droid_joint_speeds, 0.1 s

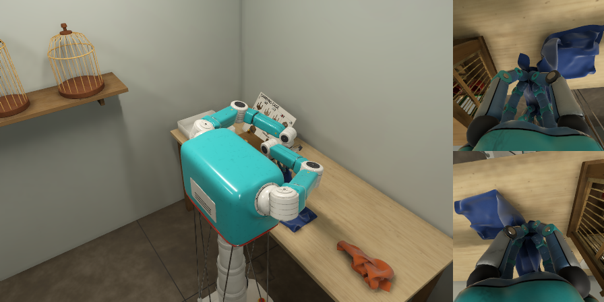R joints 79 -6 -78 71 73 -85 53, 334 137 168, 1 -1 -100, 79 62 0, 4, tips 0 -3 123, 6 0 123, 0 14 121, -13 0 123. L joints 74 41 -79 96 -98 79 18, 451 142 187, 0 0 -100, 61 -79 1, 5, tips 0 8 122, 9 0 121, 0 -10 123, -10 0 123. Torso joints 571. Base. Camera -584 -882 1353, 44 68 -59, 83 -56 -2

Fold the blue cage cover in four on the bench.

[0.00, -0.01, 0.00, 0.01, 0.00, 0.00, 0.02, 1.00, 0.000, 0.000, 0.000, 0.000, 0.000, 0.000, 0.000, 0.000, 0.000, 0.000, 0.000, 0.000, 0.00, 0.00, 0.00, 0.02, -0.01, 0.00, 0.03, 1.00, 0.000, 0.000, 0.000, 0.000, 0.000, 0.000, 0.000, 0.000, 0.000, 0.000, 0.000, 0.000, 0.000, 0.004, 0.021, -0.43]
